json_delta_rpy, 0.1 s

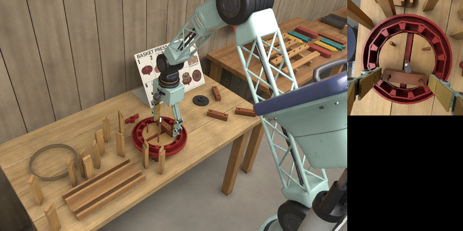R 751 -58 104, 0 0 -100, 100 0 0, 126. Base. Camera -66 687 1096, 55 -53 -64, -66 -75 6

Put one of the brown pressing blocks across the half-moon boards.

{"arm": {"grip": 0.73}}
